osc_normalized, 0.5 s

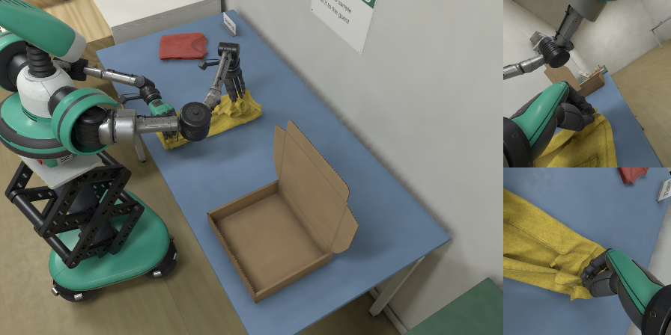R 595 -271 84, -16 -50 -85, 47 72 -51, 0, tips 15 46 122, 21 54 125, 4 54 125, -13 50 121, -27 52 109. L 302 -210 64, -20 -61 -76, 19 74 -65, 0, tips 14 -36 125, 22 -48 125, 4 -48 126, -13 -47 122, -28 -49 109. Base. Camera -246 -1097 1194, 46 40 -80, 67 -74 1

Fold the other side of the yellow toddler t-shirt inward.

[0.030, 0.098, -0.147, -0.051, 0.016, -0.001, 1.00, 0.000, 0.000, 0.000, 0.000, 0.000, 0.000, 0.000, 0.000, 0.000, 0.000, 0.000, 0.000, 0.000, 0.000, 0.000, 0.003, 0.006, -0.087, -0.061, 0.020, 0.000, 1.00, 0.000, 0.000, 0.000, 0.000, 0.000, 0.000, 0.000, 0.000, 0.000, 0.000, 0.000, 0.000, 0.000, 0.000, 0.000, 0.000, 0.000, 0.000]
